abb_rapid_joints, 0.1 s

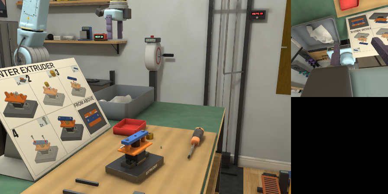R joints 8 9 8 106 -23 77 -21, 473 -3 349, 0 0 -100, 0 -100 0, 72. Torso joints 576. Base. Camera 908 -947 361, -32 92 -23, 94 33 0
MoveAbsJ [7.7,9.3,8.2,105.5,-23.2,77.0,-20.7], vmax, fine, tool0;
g_MoveTo 72.0;
Set_torso [576.1];
Set_base [0.0,0.0,0.0];

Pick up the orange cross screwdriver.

Set_base [0.0,40.2,0.0];
